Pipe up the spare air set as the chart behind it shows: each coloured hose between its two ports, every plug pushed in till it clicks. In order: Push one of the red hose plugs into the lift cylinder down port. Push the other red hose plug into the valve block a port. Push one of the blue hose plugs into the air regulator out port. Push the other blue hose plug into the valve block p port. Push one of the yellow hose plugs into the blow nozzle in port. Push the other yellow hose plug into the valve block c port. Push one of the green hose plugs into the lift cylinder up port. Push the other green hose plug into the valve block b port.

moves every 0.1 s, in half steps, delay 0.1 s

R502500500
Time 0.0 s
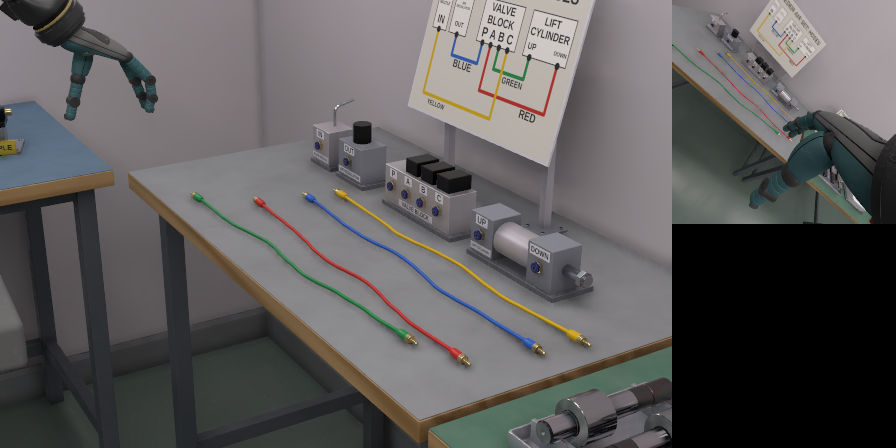C522 R430592582500600500590500544081t513490603i520589604m505590605e352575612

hold
Ri501500500
Rm501500500
Ri502500500m502500500
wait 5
B501498500
B505491501
B511482502
B516474504
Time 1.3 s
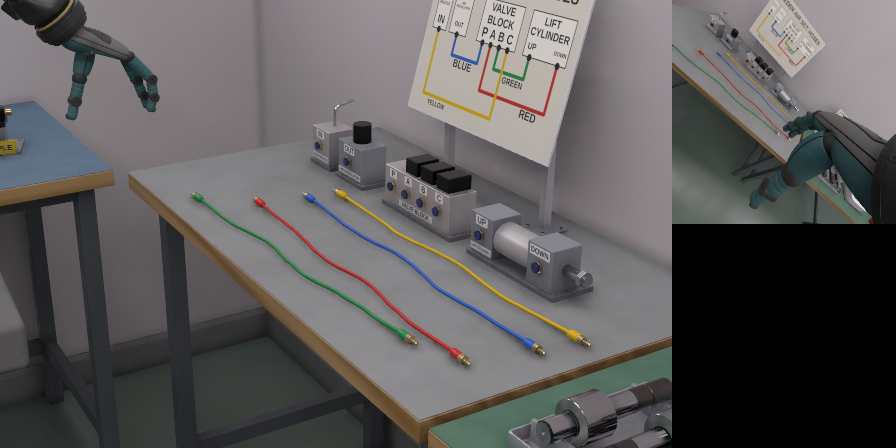C522 R432592581500600500590500544081t513490603i520589604m505590605e353575611

B521466505
B525458506
B529452506
B532447507
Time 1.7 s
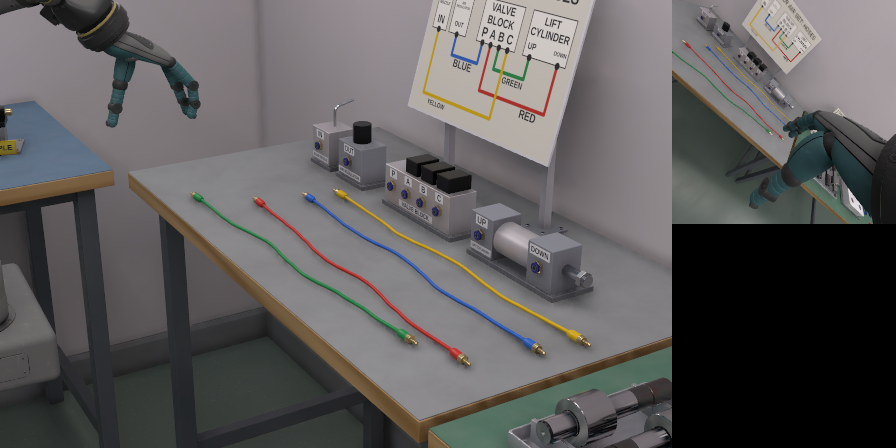C522 R448592572500600500589500545081t513490603i520589604m505590605e366575603

B534443508
B535441508
B536440508
B537439508
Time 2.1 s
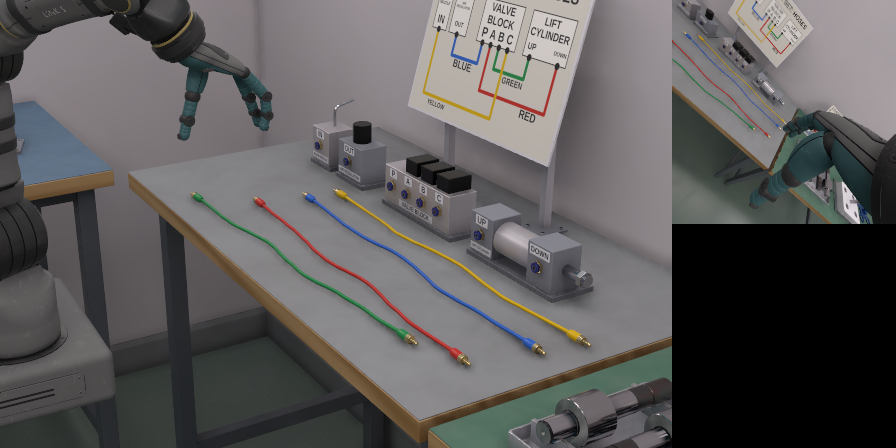C522 R472592559500600500588500547081t513490603i520589604m505590605e389575589

B536441508
B534444507
B531448507
B527454506
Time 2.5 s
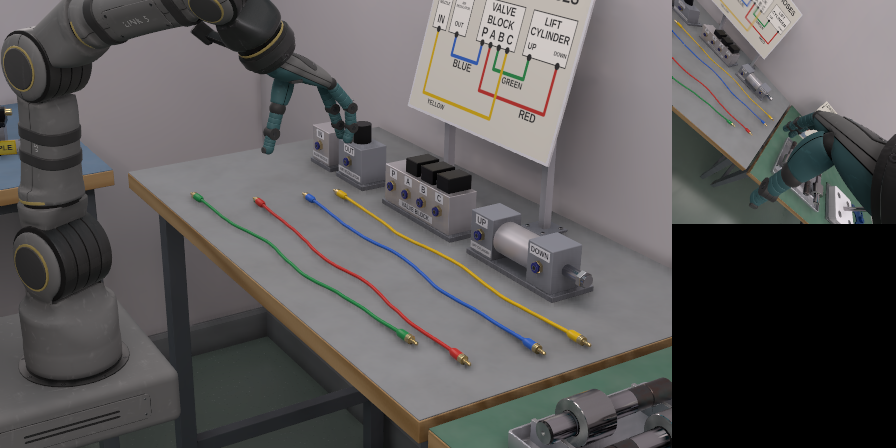C522 R500592546500600500587500549081t513490603i520589604m505590605e419575571

B523461506
B519468505
B515476503
B510485502
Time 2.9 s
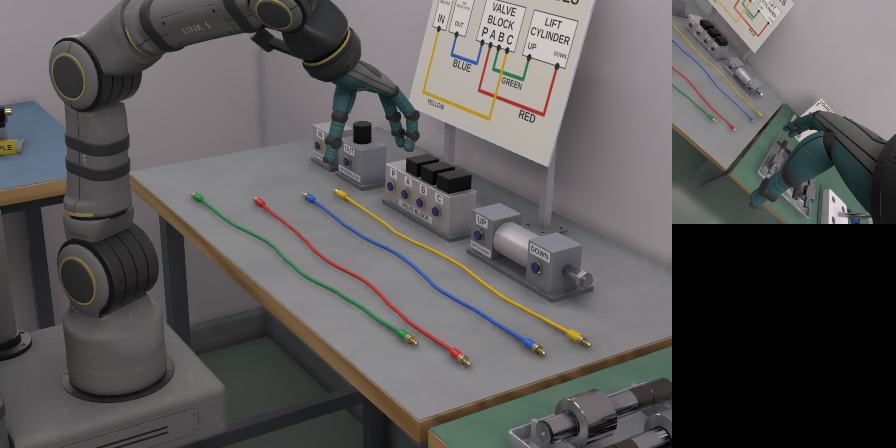C522 R515592539500600500586500550081t513490603i520589604m505590605e433575563

B504493501
hold
hold
hold
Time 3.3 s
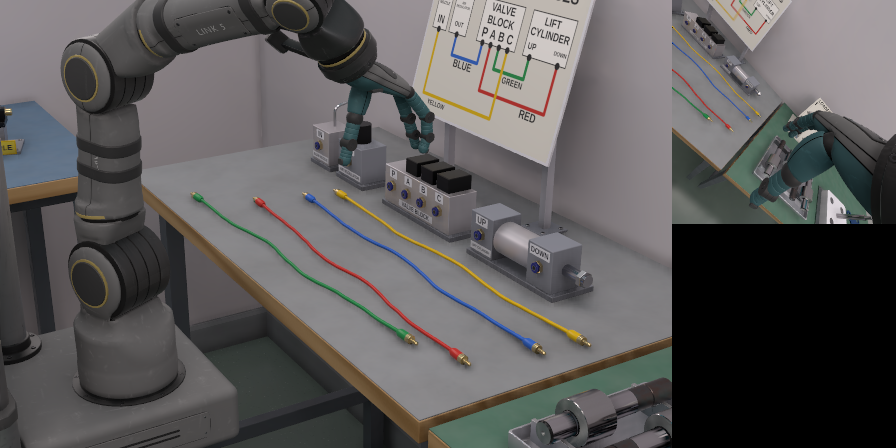C522 R516592538500600500586500551081t513490603i520589604m505590605e435575562

hold
hold
hold
R509518511t500505501i500492501m500494500
R518538520t500511501i500486501m500489500
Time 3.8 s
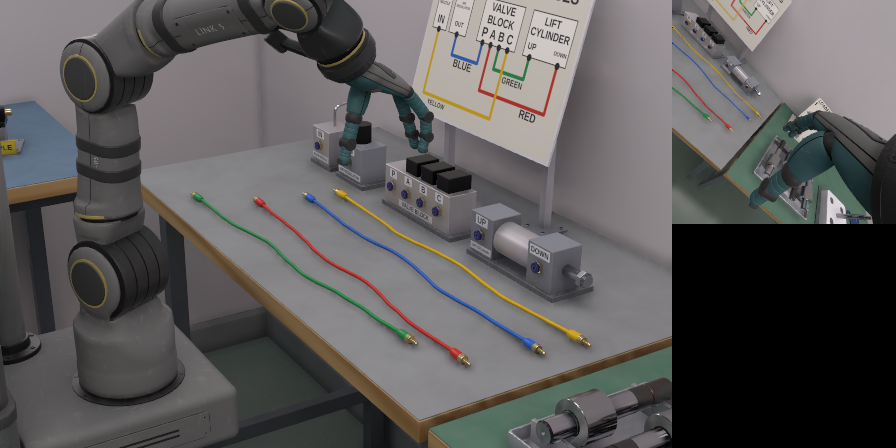C522 R516592538500600500586500551081t513490603i520589604m505590605e435575562

R529566538t500512501i500486501m500488500
R538588549500502500500t500513500i500489500m500488500
R547608558t500511500i500489500m500488500
R552620567t500512500i500489500m500488500
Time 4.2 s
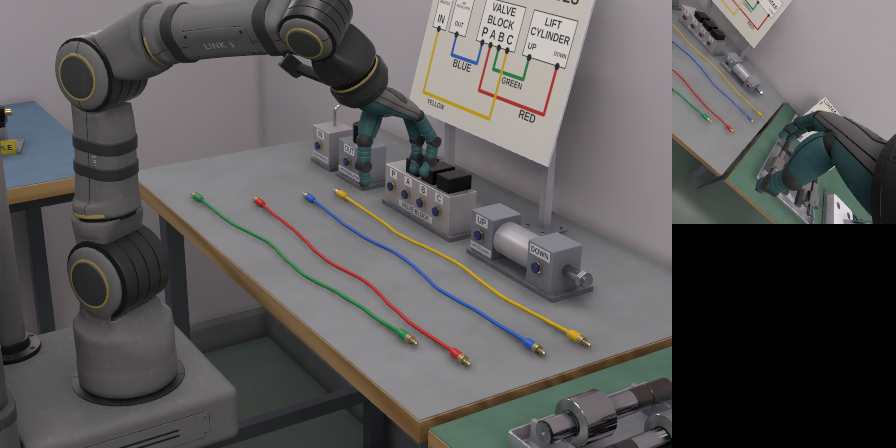C522 R520602544500600500586500550057t513504605i520572606m505575605e433575564

R554628569500502500500t500513500i500489500m500488500
R555632572t500511500i500495500m500490500
R555632574500502500500t500503500i500495500m500495500
R555632574t500503500m500496500
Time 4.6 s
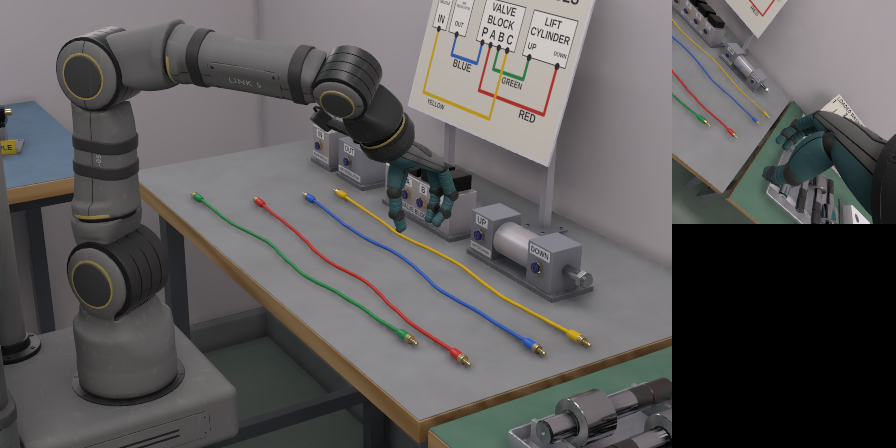C522 R530624556499600500587500549031t513518605i520561606m505561605e434575564

R555632574498502500500t500502499i500496499m500498499
R555632574t501511497i500494498m500494498
R555632572500502498500t500502500i500499500m500499500
R553630571500502498500t500499501i500502501m500501501
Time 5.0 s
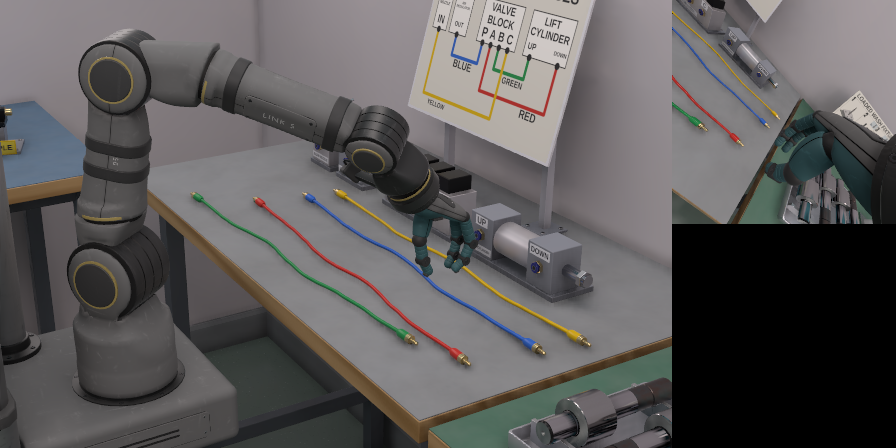C522 R537642566499600500587501549021t513523603i520556604m505557604e440575563

R550620565
R545608560500502498500i500502500
R536586547
R528564536500502500500
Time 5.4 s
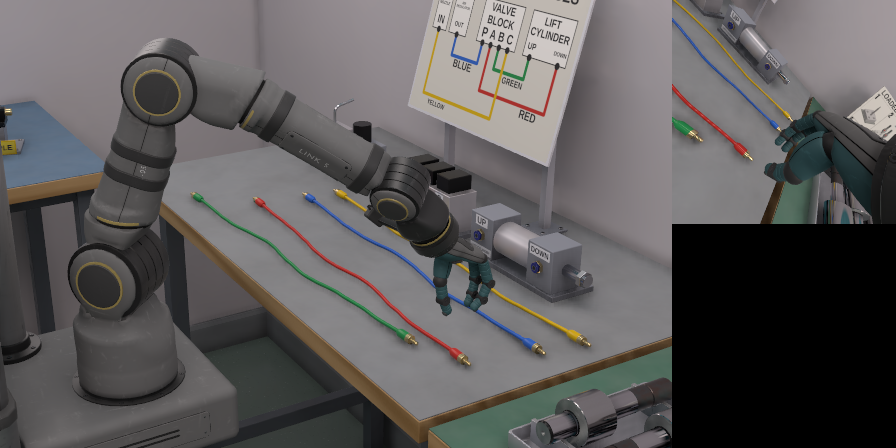C522 R545662576500600500588500548027t513520605i520559605m505559605e455579560

R518538520
hold
hold
hold
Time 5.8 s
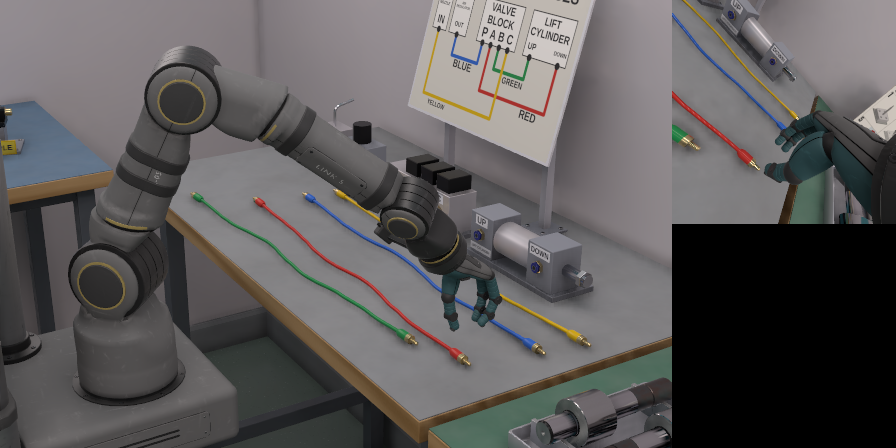C522 R547667579499600500588501547027t513520605i520559605m505559605e458580560

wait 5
R502500500
hold
hold
R495516509
R490532519
R485550526500500498500
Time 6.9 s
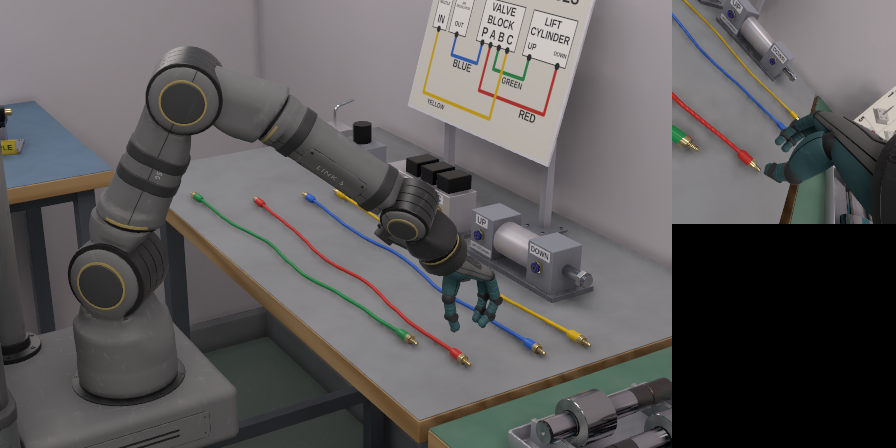C522 R547668580500600500588500547027t513520605i520559605m505559605e459580560

R484558528
R487558523
R492552515
R495544507
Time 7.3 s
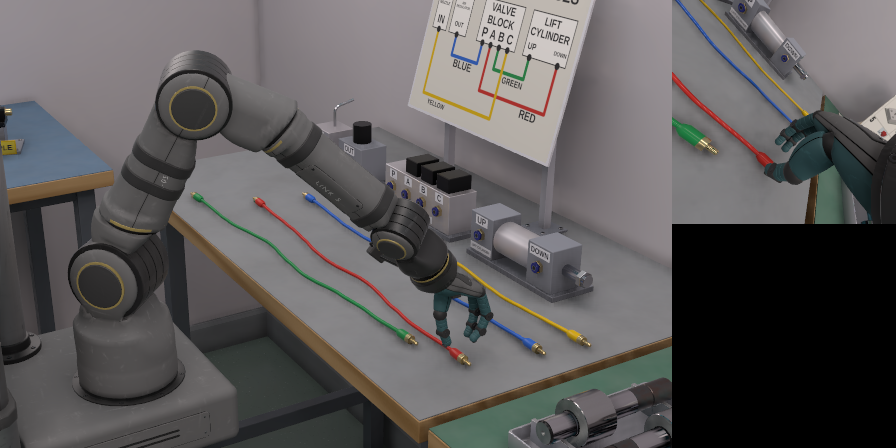C522 R545678584500600500588500547027t513520605i520559605m505559605e462582559

R498536504
R500524500
R500514500
hold
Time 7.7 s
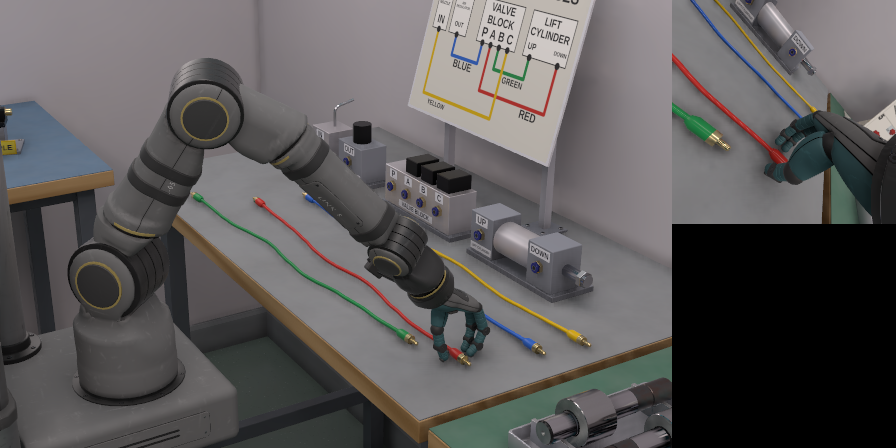C522 R544682584500600500588500547027t513519605i520559605m505559605e465584557

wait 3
Rt499499500
hold
hold
R500502500t500505500i500495500m500495500
hold
Ri500495500m500495500
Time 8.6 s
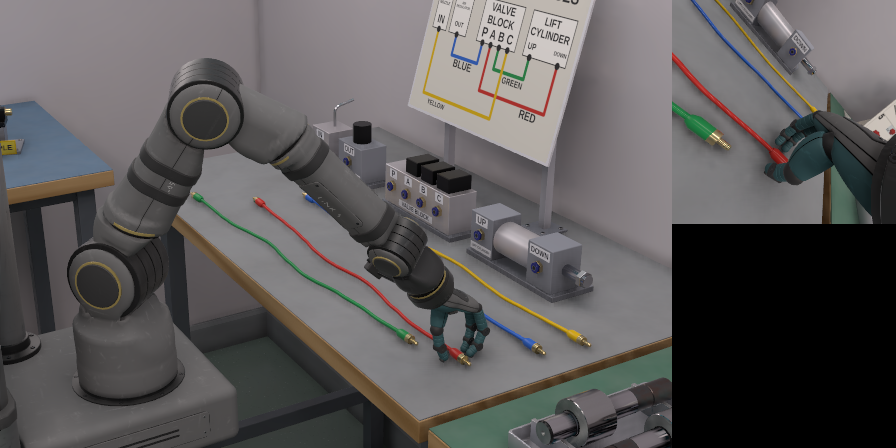C522 R544682584500600500588500547024t513520605i520557605m505557605e465584557

R502502502t500506500i500495500m500495500
Ri500495500m500495500
Rt500507500i500495500m500495500
Rt500508499i500495500m500494500
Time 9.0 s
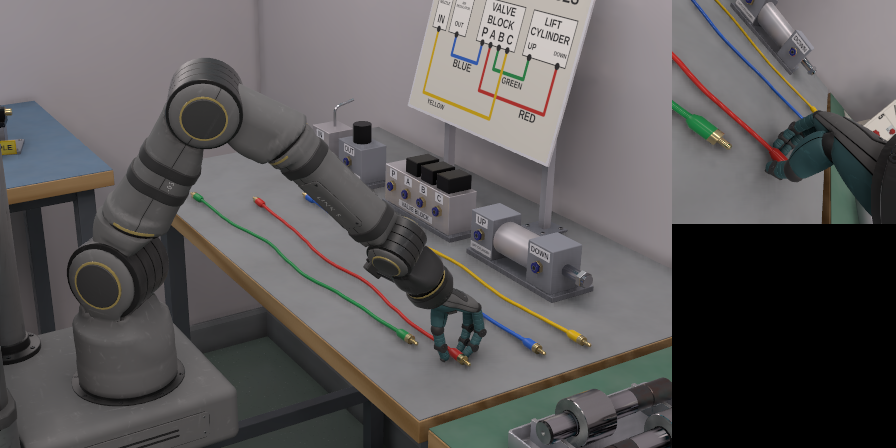C522 R544682584500600500588500547017t513523605i520552605m505552606e465584557

Rt500508499i500495500m500494500
Rt500505499i500495500m500499499
Rt500508498i499498499m500497498
Rt501517494i498494497m500493496
